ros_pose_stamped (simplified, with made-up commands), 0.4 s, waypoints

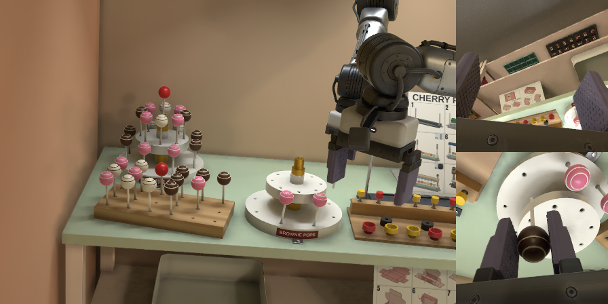R 35 -194 193, 4 -2 -100, 99 -16 4, 30. L 560 100 366, 0 0 -100, 0 -100 0, 94. Base. Camera 1417 456 724, -77 -54 -34, -60 80 8
right_pose: {position: {x: 0.0349, y: -0.1944, z: 0.1930}, orientation: {x: 0.763, y: 0.646, z: 0.009, w: 0.022}}
right_gripper: {position: 0.0305}
left_pose: {position: {x: 0.5603, y: 0.1004, z: 0.3655}, orientation: {x: -1.000, y: 0.000, z: 0.000, w: 0.000}}
left_gripper: {position: 0.0940}
base: {forward: 0.0000, left: 0.0000, turn_left: 0.000}

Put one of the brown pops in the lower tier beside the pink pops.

right_pose: {position: {x: 0.0262, y: -0.1839, z: 0.1252}, orientation: {x: 0.752, y: 0.659, z: 0.011, w: 0.028}}
right_gripper: {position: 0.0299}
left_pose: {position: {x: 0.5607, y: 0.1003, z: 0.3658}, orientation: {x: -1.000, y: 0.000, z: 0.000, w: 0.000}}
